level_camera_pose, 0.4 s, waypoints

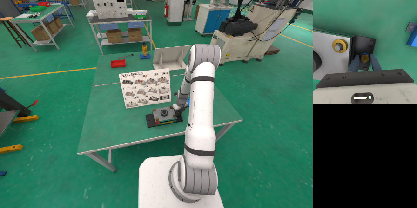R 182 765 546, 0 100 0, 89 0 46, 34. Base. Camera 1601, 0 76 65, 100 0 0
R545691387500600500589500546034 B500500500

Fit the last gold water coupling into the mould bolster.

R551679389500600500583500556043
